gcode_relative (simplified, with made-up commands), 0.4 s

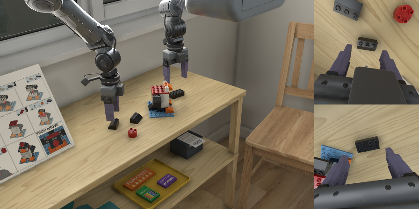R 353 -130 89, -1 0 -100, -19 -98 1, 78. L 361 206 57, 1 0 -100, -58 81 0, 62. Base. Camera -604 938 719, 63 -62 -47, -72 -70 -3

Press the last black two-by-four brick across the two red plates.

T1 G91 G1 X1.9 Y-4.5 Z-28.9 A0.3 B-0.2 C1.2 S77.5
